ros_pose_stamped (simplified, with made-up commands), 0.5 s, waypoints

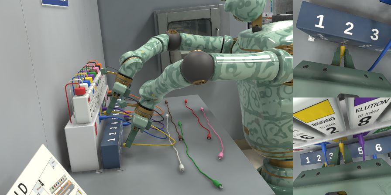R 694 -33 143, 51 8 -86, 1 -100 -9, 12. L 625 88 47, 49 0 -87, -1 -100 0, 12. Base. Camera 561 1211 504, -2 -97 -25, -99 4 -9
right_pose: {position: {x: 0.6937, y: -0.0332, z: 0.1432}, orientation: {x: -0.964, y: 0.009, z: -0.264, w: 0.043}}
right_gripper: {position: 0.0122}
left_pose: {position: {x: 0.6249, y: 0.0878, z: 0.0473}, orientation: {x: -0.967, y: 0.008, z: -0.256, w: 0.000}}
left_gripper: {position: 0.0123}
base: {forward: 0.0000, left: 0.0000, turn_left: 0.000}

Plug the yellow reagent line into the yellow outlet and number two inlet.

right_pose: {position: {x: 0.7007, y: -0.0332, z: 0.1434}, orientation: {x: -0.963, y: 0.009, z: -0.265, w: 0.043}}
right_gripper: {position: 0.0000}
left_pose: {position: {x: 0.6322, y: 0.0881, z: 0.0473}, orientation: {x: -0.966, y: 0.007, z: -0.259, w: -0.001}}
left_gripper: {position: 0.0001}
base: {forward: 0.0000, left: 0.0001, turn_left: 0.000}
